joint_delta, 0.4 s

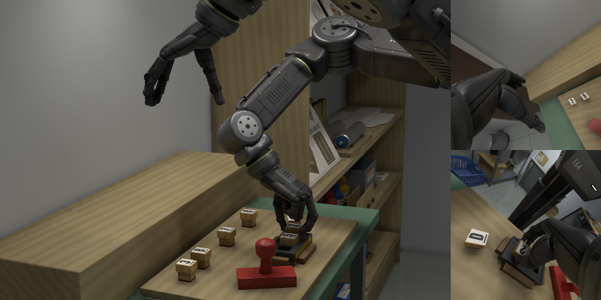R joints 103 22 -125 90 138 -80 -123, 417 -100 63, -1 -3 -100, -99 15 1, 24, tips 12 20 104, 19 56 105, 5 56 105, -8 35 48, -18 33 44. L joints 138 35 -118 102 95 -67 63, 542 128 339, 0 0 -100, -100 0 0, 81, tips 13 10 103, 18 -89 104, 3 -90 105, -11 -90 102, -24 -88 86. Torso joints 688. Base. Camera 237 1081 506, 24 -94 -24, -97 -25 -3

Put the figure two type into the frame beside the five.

R489498499495493506498486t501518495i499492498m499492497r500500500l500500500 B500500500
